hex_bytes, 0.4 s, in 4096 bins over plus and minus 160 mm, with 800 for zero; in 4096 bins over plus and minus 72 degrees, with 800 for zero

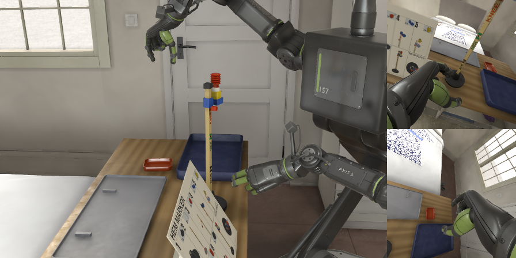R -102 279 1343, 9 99 15, -84 -1 54, 39, tips 15 9 124, 15 84 125, 6 43 74, -10 40 66, -21 39 60. L 142 600 1169, -29 61 74, 93 -2 37, 65, tips 15 -7 125, 23 -87 125, 7 -87 125, -10 -40 66, -22 -39 60. Base. Camera 712, -1 35 94, 100 3 0

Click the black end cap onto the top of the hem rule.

done
